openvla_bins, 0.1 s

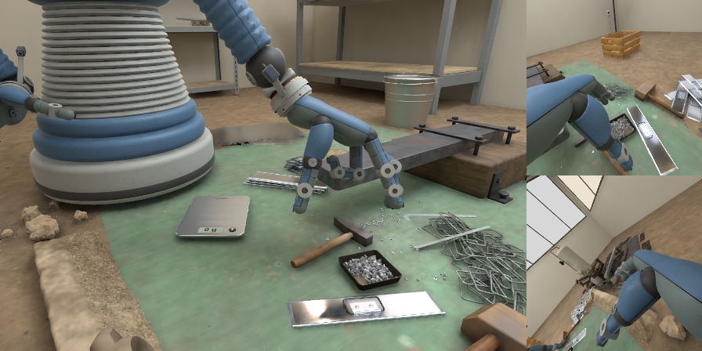R -532 -117 739, 88 37 -30, -44 39 -81, 154, tips 26 -17 196, 37 167 199, 7 168 200, -22 168 194. L 164 48 640, 6 100 -2, -100 6 -4, 154, tips 26 18 196, 41 -167 199, 11 -168 200, -18 -64 107. Camera 450, -2 -92 -38

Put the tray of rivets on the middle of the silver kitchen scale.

128 128 128 128 128 128 255 128 128 128 128 128 128 128 128 128 128 128 128 131 134 128 128 128 128 255 128 128 128 128 128 128 128 128 128 128 128 128
